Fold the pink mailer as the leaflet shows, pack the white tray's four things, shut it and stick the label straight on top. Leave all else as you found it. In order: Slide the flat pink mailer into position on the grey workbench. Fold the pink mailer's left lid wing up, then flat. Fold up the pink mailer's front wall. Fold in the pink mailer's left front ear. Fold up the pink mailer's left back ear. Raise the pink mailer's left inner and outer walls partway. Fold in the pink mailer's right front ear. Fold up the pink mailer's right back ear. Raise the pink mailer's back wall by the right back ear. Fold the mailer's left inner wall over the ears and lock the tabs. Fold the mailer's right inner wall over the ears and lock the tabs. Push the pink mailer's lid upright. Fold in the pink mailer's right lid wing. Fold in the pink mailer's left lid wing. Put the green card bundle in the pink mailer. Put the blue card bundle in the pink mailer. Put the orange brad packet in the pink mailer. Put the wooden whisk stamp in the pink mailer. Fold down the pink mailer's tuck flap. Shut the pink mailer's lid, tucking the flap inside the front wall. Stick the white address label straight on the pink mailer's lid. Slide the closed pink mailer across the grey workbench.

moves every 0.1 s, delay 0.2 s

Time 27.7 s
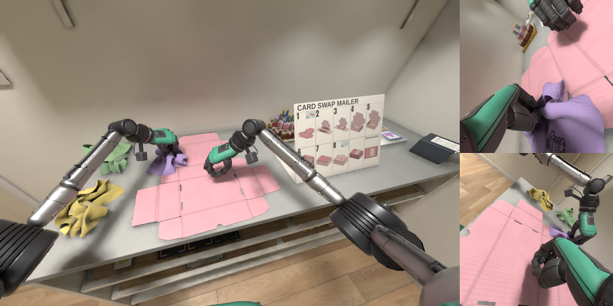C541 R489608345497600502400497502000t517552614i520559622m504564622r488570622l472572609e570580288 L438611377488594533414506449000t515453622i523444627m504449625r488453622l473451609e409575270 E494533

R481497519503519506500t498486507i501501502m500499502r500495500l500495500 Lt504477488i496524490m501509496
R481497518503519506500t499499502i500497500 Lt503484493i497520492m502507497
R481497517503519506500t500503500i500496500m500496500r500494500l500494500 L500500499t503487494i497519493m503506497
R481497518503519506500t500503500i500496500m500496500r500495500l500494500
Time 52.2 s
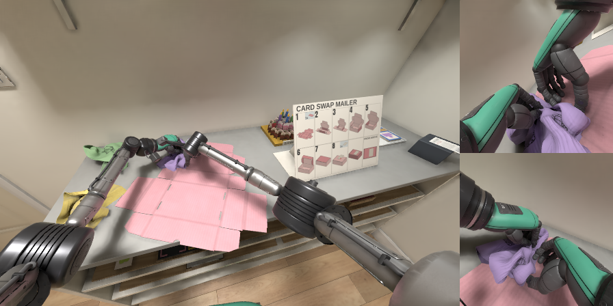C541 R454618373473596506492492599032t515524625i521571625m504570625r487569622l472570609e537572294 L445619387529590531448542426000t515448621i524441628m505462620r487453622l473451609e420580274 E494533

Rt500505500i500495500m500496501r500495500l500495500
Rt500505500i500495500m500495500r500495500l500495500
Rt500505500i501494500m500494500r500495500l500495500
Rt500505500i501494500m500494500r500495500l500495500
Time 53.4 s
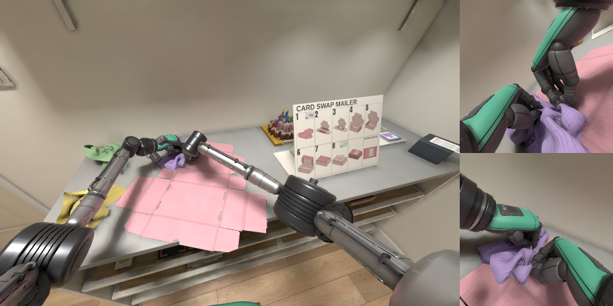C541 R454616373473596506492492599000t515540625i521554626m504550626r487548622l472551609e537570295 L445618387529590531448542426000t515448621i524441628m505462620r487453622l473451609e420580273 E494533

R499497504499500500500i499496499m500499499l500499500e502493504
R499498504t502521492i498486495m501495497e502493504
R500497504t504538482i497478490m501491494e502493503
R499496504t507547473i496472486m502487493e502493503
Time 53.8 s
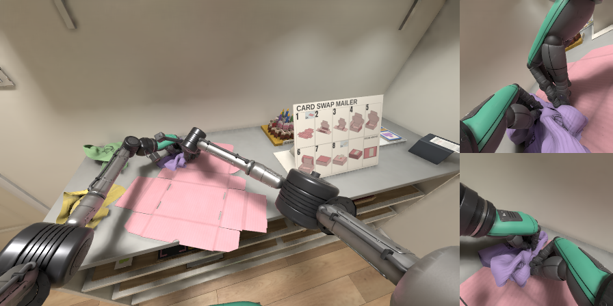C541 R453614373473596505492492599000t515541626i521552626m504547625r487547622l473549609e538567297 L445618387529590531448542426000t515448621i524441628m505462620r487453622l473451609e420580273 E494533

R499497504e502493503
R499498504t508539476m503489494e502494503
R499497504e502494503
Re501496502
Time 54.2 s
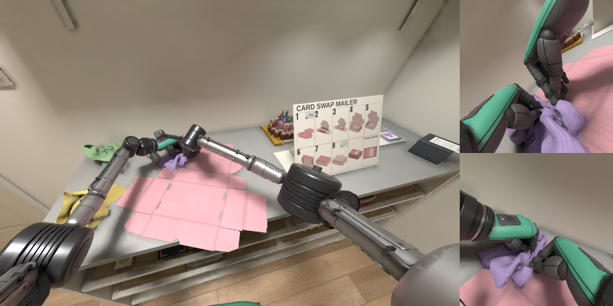C541 R453612374472596505492492599000t513554622i522548625m503547625r487547622l473549609e539565298 L445618387529590531448542426000t515448621i524441628m505462620r487453622l473451609e420580273 E494533

R499501503
hold
hold
Rt502490503i499502500m501504500r500504500l500502500
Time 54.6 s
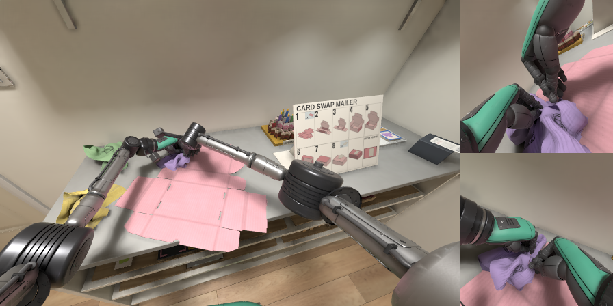C541 R453611374473596505492492599000t513554622i522548625m503547625r487547622l473549609e539563299 L445619387529590531448542426000t515448621i524441628m505462620r487453622l473451609e420580273 E494533

Rt502489503l500504500
R499503504
R499505505t502504497i498494497m501497498
Rt504513493i498489495m501495497
Rt504518490i498486494m501493496
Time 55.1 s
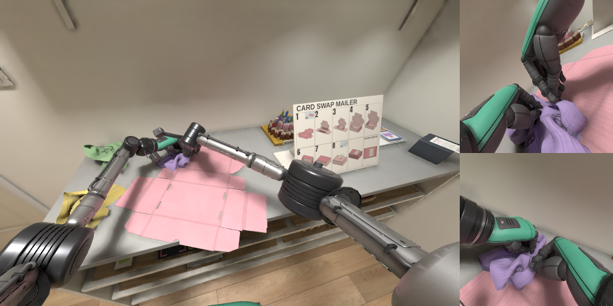C541 R453611374473596505492492599000t514553621i522549625m504550625r487551622l473553609e538563299 L445619387529590531448542426000t515448621i524441628m505462620r487453622l473451609e420580273 E494533

Rt505520488i497484493m501492496
R499503503t505516491i499486494m501493496
Rt505509495i500490495m502495497
Rt504507497i500491496m502496498
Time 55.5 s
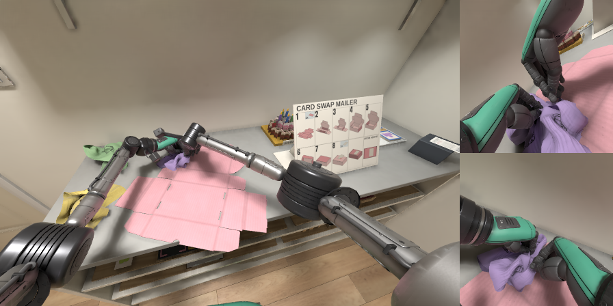C541 R453612374473596505492492599000t513555620i520549625m503550625r487551622l473553609e538563298 L445619387529590531448542426000t515448621i524441628m505462620r487453622l473451609e420580273 E494533

Rt505513494i500488495m502494497
R508499501t506519488i499484492m502491495
R519495499t505514492i499487494m501493496
R531495498501500498500t505512494i500488495m502493497
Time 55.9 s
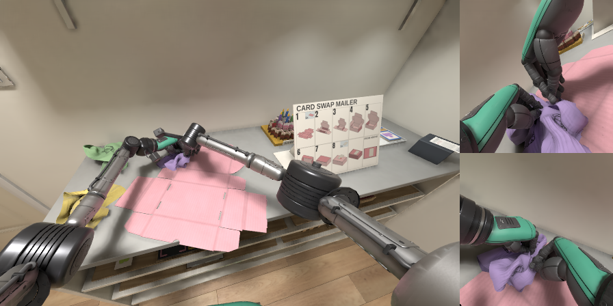C541 R453612374473596505492492599000t513555620i520549625m503550625r487551622l473553609e540564299 L445619387529590531448542426000t515448621i524441628m505462620r487453622l473451609e420580273 E494533

R538498496503500494500t505517490i498486493m502492496
R541503494505501491500t504515492i497487494m501493496
R542505493505502489500t503514492i496489494e537501498
R542506493505502489500t503515491i495490495e536499498
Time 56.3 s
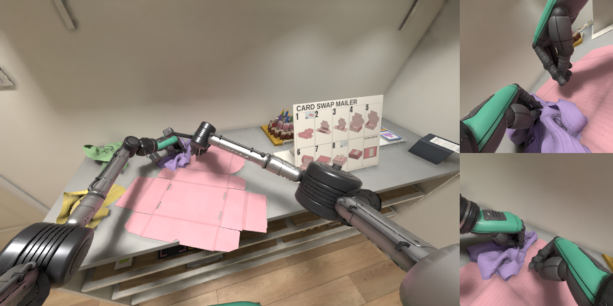C541 R467609372478597509491489599000t515555620i524547624m504550625r487551622l473553609e555566299 L445619387529590531448542426000t515448621i524441628m505462620r487453622l473451609e420580273 E494533

R542506494505501489500t504514492e534499496
R535509495504501490500t507519489i500484493m503491496e527501495
R526511498503501493500t507519488i500484492m503491495
R514516499502500495500t506517490i500486493m502492496
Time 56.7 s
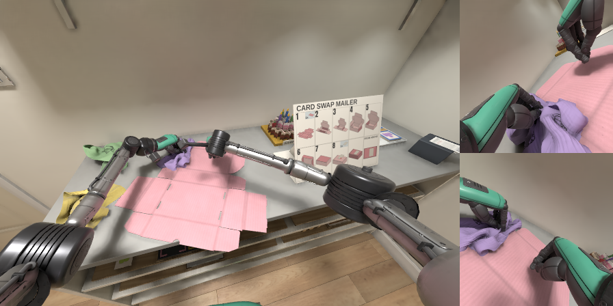C541 R485610369492598518491481598000t512557619i519548624m502550625r487551622l473553609e569566298 L445618387529590531448542426000t515448621i524441628m505462620r487453622l473451609e420580273 E494533

R506519502t505515491i498487493
R501519503t505518489i498486493m501492496
R500518503t506519489
R499515502t506518489m502492496
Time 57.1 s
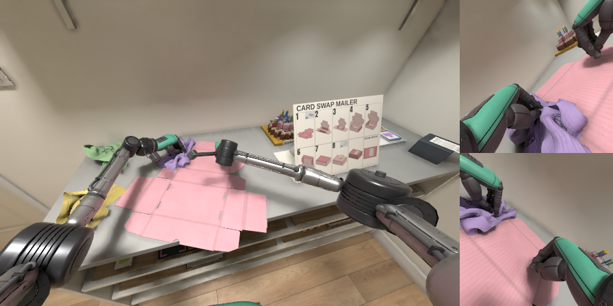C541 R491616368498598521491479597000t513557619i521547624m503549625r487551622l473553609e571569296 L445618387529590531448542426000t515448621i524441628m505462620r487453622l473451609e420580273 E494533

R499513502t505514492i498489494m502494496
R499513502m502494497
R498515502t505519488i497486493m502492496 L500519500
R498517501t506525483i495486493m501491496
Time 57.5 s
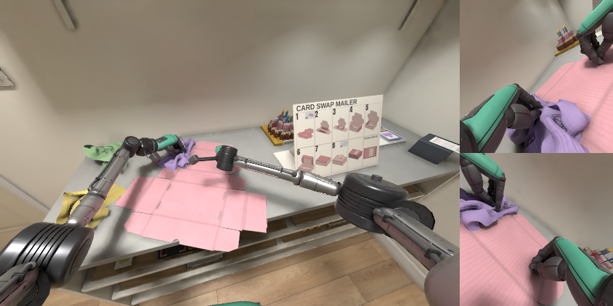C541 R491620368498598522491478597000t514557619i523545623m503549623r487551622l473553609e570570296 L445619387529591531448542426000t515448621i524441628m505462620r487453622l473451609e420580274 E494533

R499519501i496486492m501491496
R500520501t506521486i497486493m502492497
Rt506515491i498490495m502495498
Rt506522484i498485492m501492496
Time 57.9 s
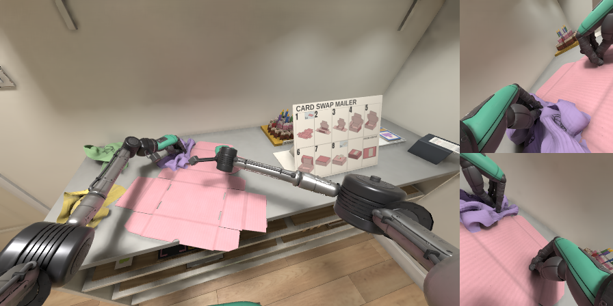C541 R490620369497597523491477597000t513560618i521544622m504547623r487551622l473553609e570570296 L445619387529590531448542426000t515448621i524441628m505462620r487452622l473451609e421580274 E494533

hold
hold
R501520501i498485492m499496499 L500515500
L500510499498500500500
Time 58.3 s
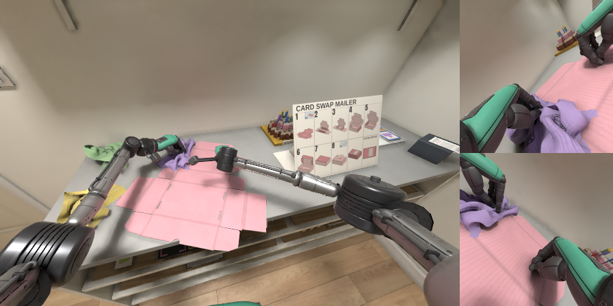C541 R490620369497597523491477597000t515558619i521544622m506543620r487551622l473553609e570570296 L445619387529590531448542426000t515448621i524441628m505462620r487452622l473451609e420580274 E494533

R501520500 L500506500499500500500
Rt507518488i499489494m501498500 L500502499499499501500
Rt507515491i499491496m501499500 L498501498498496506500
Rt507518489i499490495m501498500 L496501497496493512500
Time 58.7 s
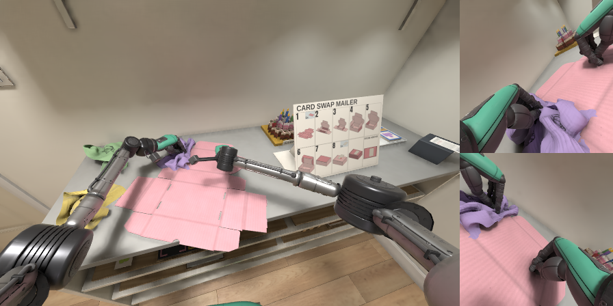C541 R490620369496597522491477597000t512559617i520542621m504543621r487551622l473553609e571570295 L445618386529591531448542426000t515448621i524441628m505462620r487452622l473451609e420581272 E494533

Rt507521485i499488493m500497499 L496501496496492515500t505476485i494531487m500498501
Rt506519487i499488493m500498499 L495502496496491516500t504483490i495527489m500496502
Rt506518489i499489495m500498500 L493503496496492514500t504480489i495528489m500497502
Rt507517489i499490495 L491503495497494512500t505476486i494530487m500498501
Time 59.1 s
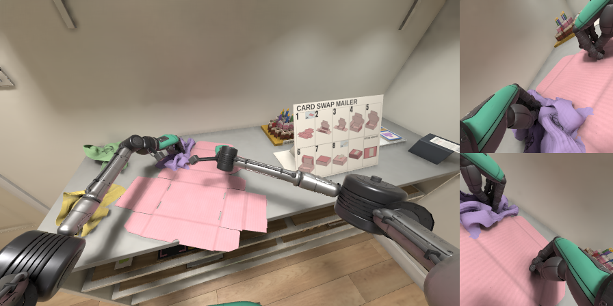C541 R490620369496597522491477597000t512560617i520542621m504543621r487551622l473553609e570570295 L443618384510595529449530419000t515449621i524441628m505462619r487452622l473451609e416583269 E494533

Rt507515491i499492496m501499500 L490505495498496507500t506472483i495533486m500499501
Rt506507497i500496498m501502501 L489507496t507469479i494534483m500501500
Rt506511494i499493496m501500500 L488508496i494534484
Rt506517489i498489494m500498499 L487509496
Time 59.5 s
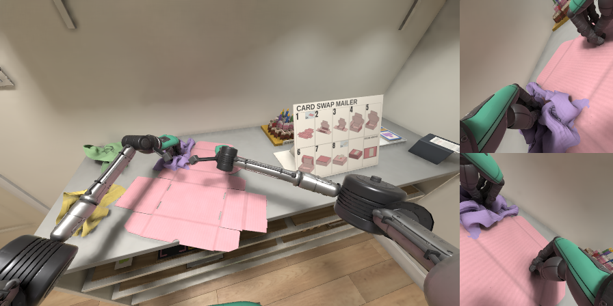C541 R490620369496597522491477597000t513560617i521542622m504543621r487551622l473553609e570570295 L439618381495596527452521415000t514449621i524442628m505462619r487452622l473451609e413583267 E494533

Rt506520486i498488493m500496498 L487510498t506470480
L489510500
Rt507515491i499490495m501499500 L490509501
Rt507516490i499490495m501498500 L489509502
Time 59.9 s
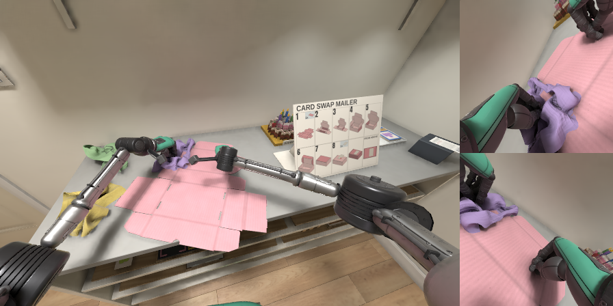C541 R490620369496597522491477597000t512561617i520542621m504543621r487551622l473553609e570570295 L435618379495596527452522415000t514449621i524442628m505462619r487452622l473451609e411584265 E494533

L488509503498500501500
Rm501498499 L487509504
Rt506515490 L486510504
Rt506516489i499489494 L485510504
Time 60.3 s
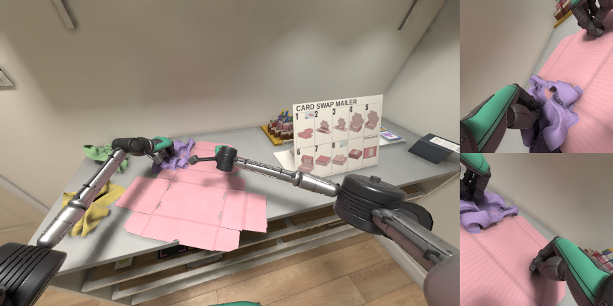C541 R490620369496597522491477597000t513561617i520542622m504543621r487551622l473553609e570570295 L433619379496596527452522415000t514448621i524442628m505462619r487452622l473451609e410583265 E494533

Rt507520486i498486493m500497499 L486509503
hold
Rt507517488i498488493
Rt505506497i499494497m501501502
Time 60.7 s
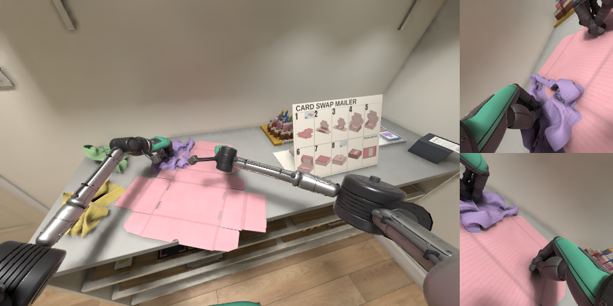C541 R489620369496597522491477597000t512562616i521543622m504543620r487551622l473553609e570570296 L431619380496596527452522415000t514448621i524441628m505462619r487452622l473451609e410583265 E494533

Rt505507496i499493496m501501501
Rt505509494i498492496m501500500
Rt505513492i498490495m500499499
Rt505517488i497488493m500497498
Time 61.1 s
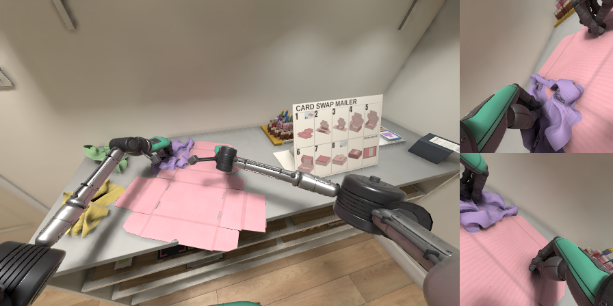C541 R489620369496597522491477597000t514562616i522543622m504543621r487551622l473553609e570570295 L431619380496596527452522415000t514448621i524441628m505462619r487452622l473451609e410583265 E494533

Ri497487493
Rt506514491i498489494m501498500
hold
hold
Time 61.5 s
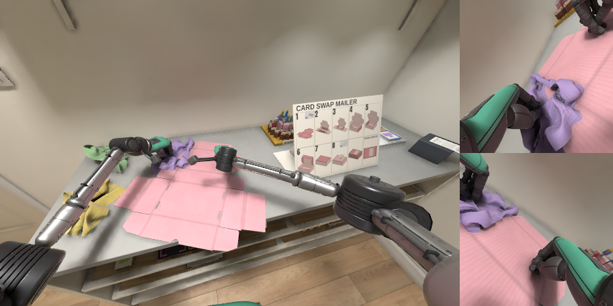C541 R489620369496597522491477597000t512563616i521542622m504543620r487551622l473553609e570570295 L431619380496596527452522415000t514448621i524441628m505462619r487452622l473451609e410583265 E494533

R504521500t505515490i498488494m500498499 L488509503
R504522500m500498499 L487508504
Rt505514491i498489494 L486508504
R505523500t505509495i499491496m500500501 L486508504
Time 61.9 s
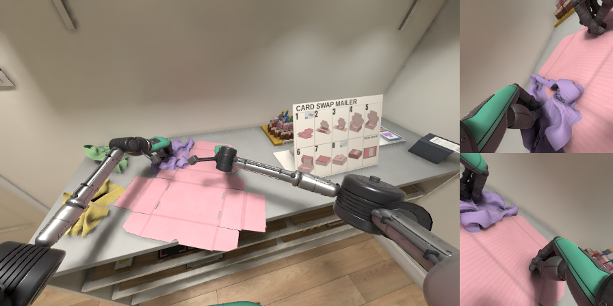C541 R489620369496597522491477597000t513563616i521543622m504542621r487551622l473553609e570570296 L431619380496596527452522415000t514448621i524441628m505462619r487452622l473451609e410583265 E494533

R506524500 L485508504
Ri499492496 L484508505
R508525502t505503499i500494497m500503502 L483508505
R509526502i500494497 L483508505
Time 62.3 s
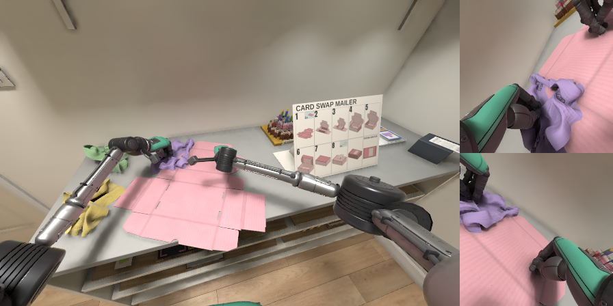C541 R488620368495597523490477597000t512562616i520544623m504542621r487551622l473553609e570571296 L430619380496596526452521415000t514448621i525441628m505462619r487452622l473451609e410582266 E494533

Rt505504498i499493497m500502501 L483508505
R508527501t505507496i498492496m500501501 L483507505
R508528501t504506497 L482507505
R510528502 L482507506
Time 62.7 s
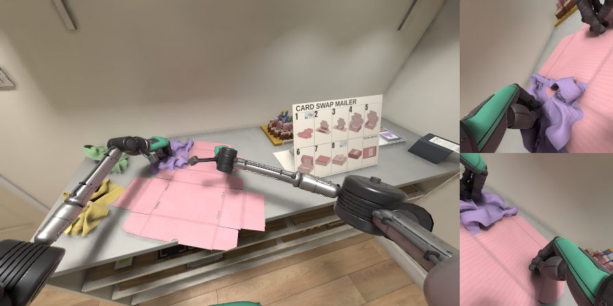C541 R489620368494597523490477597000t513563616i521545624m504542621r487551622l473553609e570571296 L429619380497596526452521415000t515448621i525441628m505462619r487452622l473451609e410582266 E494533

Rt506508495i501491495m500501501 L481507506
Rt506509495i500491495 L481507506
Rt507511493i500490495 L480507506
Rt507513491i499489494m501500500 L482507505
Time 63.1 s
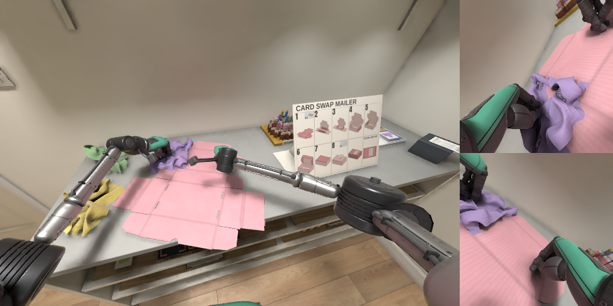C541 R489620369494597523490476597000t512562616i519543622m504542620r487551622l473553609e570571295 L428619381497597526451521415000t515448621i525441628m505462619r487452622l473451609e409581267 E494533

Rt505510493i498491495
Rt505513491i498488494m500498499
Rt505516488i498486492m500497498
Ri498486492m500497499
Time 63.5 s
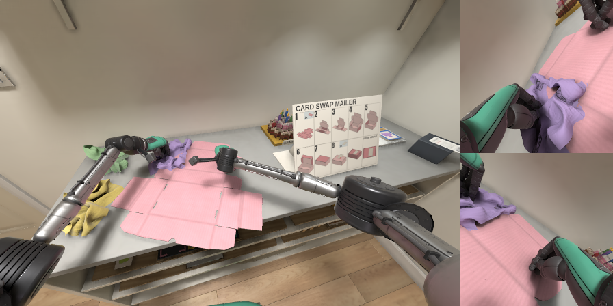C541 R489620369494597523490476597000t514564615i521543622m505543621r487551622l473553609e570571295 L427619381497597526451521415000t515448621i525441628m505462620r487452622l473451609e409581267 E494533

Rt506512492i499488494m501499500
hold
Rt506511493i499489495
Rt506515490i498486493m500498500 L484507505
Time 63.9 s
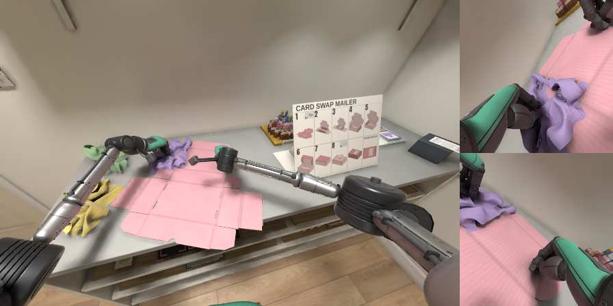C541 R489620369494597523490477597000t513565615i520543622m504542620r487551622l473553609e570571295 L427619381497597526451521415000t515448621i525441628m505462620r487452622l473451609e409581267 E494533

Rt505514490i498486492m500499500
R509528502497502496500t505509495i498489494m500501501
Rt505503498i499492496m500503501
Rt505508496i498491495m500501501
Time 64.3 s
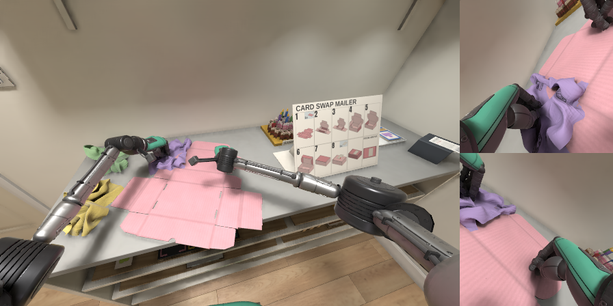C541 R489620369494597523491476597000t513565615i521544623m505541620r487551622l473553609e570571295 L427619381497596526452521415000t515448621i525441628m505462620r487452622l473451609e409581267 E494533

R508528501t505510493i498489494m500500501
Rt505512492i498487493m500499500
Rt505508495i498490495m500501501
R507527501t505507496 L491506502
R506525502t505506496i498491496 L498506498500498502500
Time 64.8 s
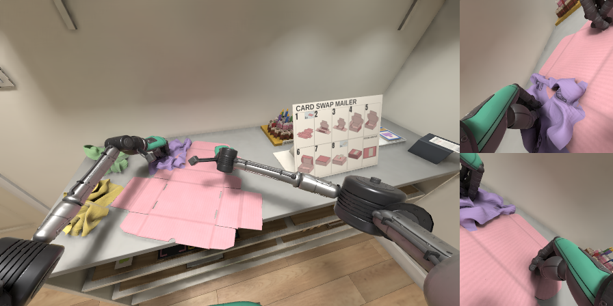C541 R489620369494597523491476597000t513565615i521543622m504541620r487551622l473553609e570571295 L427619381497597526452521415000t515448621i525441628m505462620r487452622l473451609e409581267 E494533

R505524502t505507495i498491495 L502505493
R503523501t505508495m500501500e497501500 L504504489
R502521501t505511493i498491495m501500500 L504503486499499501500
R501520501t506515489i498489494m500499499 L504501484
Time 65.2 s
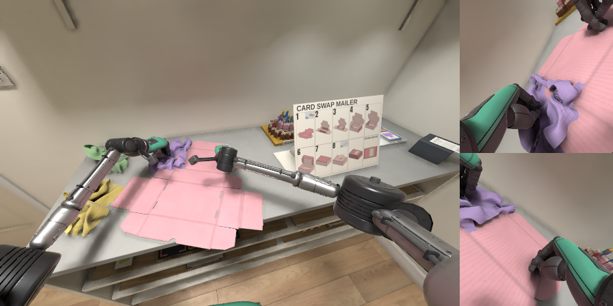C541 R490620369496597523491477597000t514565614i521541621m505541620r487551622l473553609e570570295 L430619377495596527453521414000t514448621i524441628m505462619r487452622l473451609e408584262 E494533

R502519500 L504500483
L504499482
Rt507514490 L506499482
Rm500500501 L507498483
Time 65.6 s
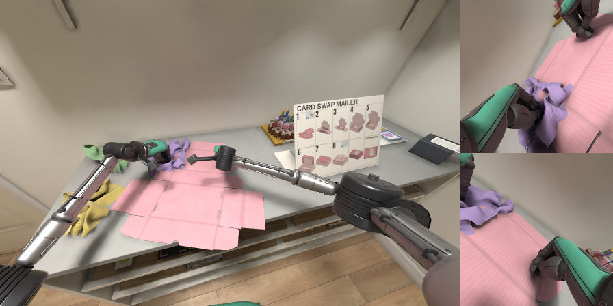C541 R489620369496598522491478597000t512566614i520539619m505540619r487551622l473553609e570570296 L432618369494596527454521414000t514448621i524441628m505462619r487452622l473451609e405586256 E494533

L508498483
L508498483
L509499484497499499500
L510499486497498498500
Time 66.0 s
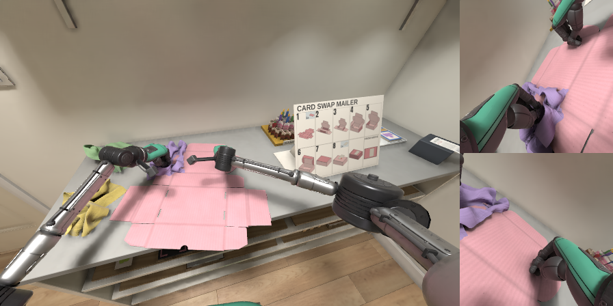C541 R489620368497598522490478597000t512565614i520538619m505540619r487552622l473553609e569570296 L435616362494596527454521414000t514448621i524441628m505462619r487452622l473451609e403588250 E494533

L511499488497497497500
Rm500500501 L512499488496497497500e498501494
L512499488496497497500
L512499488496497497500
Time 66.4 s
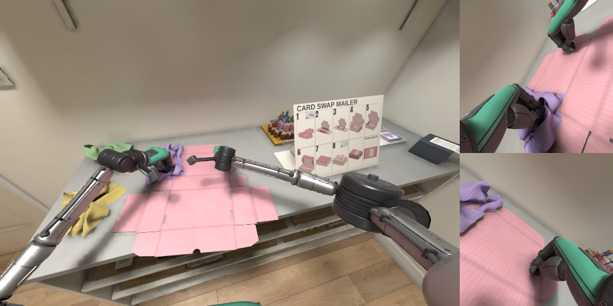C541 R489620368497598522490478597000t512565614i520538618m505540619r487552622l473553609e569570296 L439615356496597523458520411000t514448621i524442628m505462619r487452622l473451609e402589247 E494533

L513500488496497496500
L513499489497497496500
L509500493
L505501498498499499500
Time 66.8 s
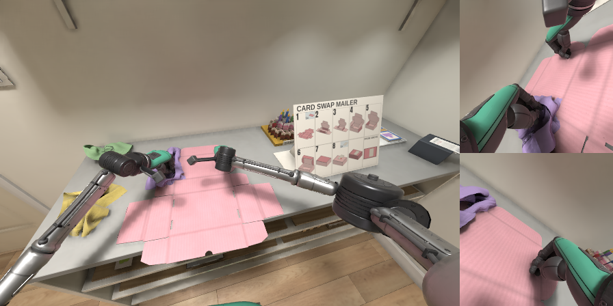C541 R489620369497598522490478597000t512565614i520537618m505540619r487552622l473553609e569570296 L443614350499598520463518409000t513448621i523443628m505463619r487452622l473451609e403590244 E494533

L502501501
L502501501
hold
L502500504500497502500
L501499508500493507500
